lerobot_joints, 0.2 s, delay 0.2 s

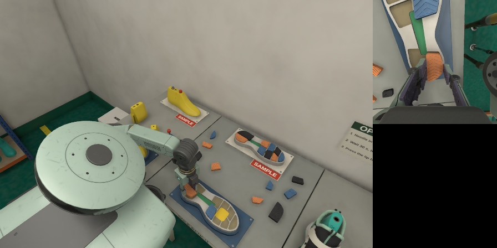R joints -78 114 40 141 37 97 -159, 410 -35 72, 1 0 -100, -99 15 -1, 36. Torso joints 476. Base. Camera 56 -383 916, 52 50 -69, 67 -74 -3
{"j1.pos": -78.4, "j2.pos": 114.0, "j3.pos": 39.8, "j4.pos": 141.3, "j5.pos": 36.7, "j6.pos": 96.7, "j7.pos": -159.3, "grip.pos": 30, "t1.pos": 476.2, "forward.pos": 0.0, "left.pos": 0.0, "turn_left.pos": 0.0}

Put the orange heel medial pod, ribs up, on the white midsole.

{"j1.pos": -78.9, "j2.pos": 114.2, "j3.pos": 40.7, "j4.pos": 141.9, "j5.pos": 36.9, "j6.pos": 95.9, "j7.pos": -163.9, "grip.pos": 22, "t1.pos": 476.3, "forward.pos": 0.0, "left.pos": -0.1, "turn_left.pos": 0.0}
